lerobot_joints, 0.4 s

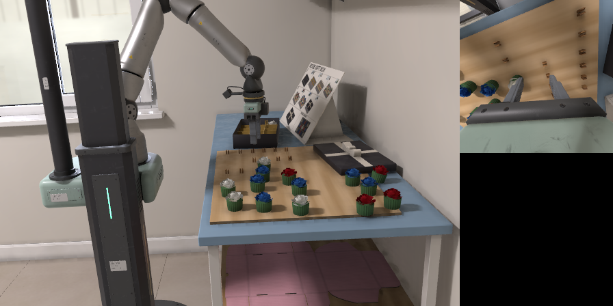R joints 38 28 -53 121 31 46 -6, 102 -416 100, 0 -1 -100, 97 -24 0, 55. Torso joints 473. Camera -1297 -344 475, 96 1 -29, -1 -100 -6
{"j1.pos": 37.7, "j2.pos": 27.5, "j3.pos": -52.7, "j4.pos": 120.9, "j5.pos": 31.2, "j6.pos": 45.7, "j7.pos": -6.3, "grip.pos": 50, "t1.pos": 473.4}

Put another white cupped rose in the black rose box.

{"j1.pos": 50.3, "j2.pos": 26.4, "j3.pos": -56.3, "j4.pos": 125.3, "j5.pos": 32.3, "j6.pos": 44.1, "j7.pos": -11.2, "grip.pos": 52, "t1.pos": 473.4}
